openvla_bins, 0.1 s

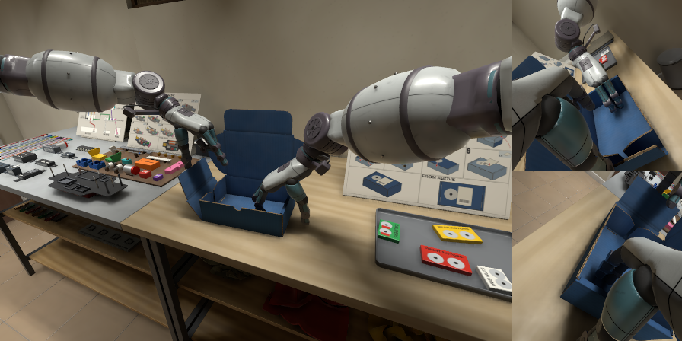R 73 124 661, 12 90 41, -94 -4 35, 100, tips 22 -2 153, 30 118 154, 6 118 154. L -144 -25 701, 25 90 37, -91 9 39, 72, tips 21 7 154, 22 -117 156, 9 -54 90. Base. Camera 1279, -4 -90 -43

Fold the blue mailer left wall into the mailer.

128 128 128 128 128 128 208 128 128 128 128 128 128 128 128 128 121 126 129 127 129 127 132 128 126 129 128 128 128 128 128 127 128 128 128
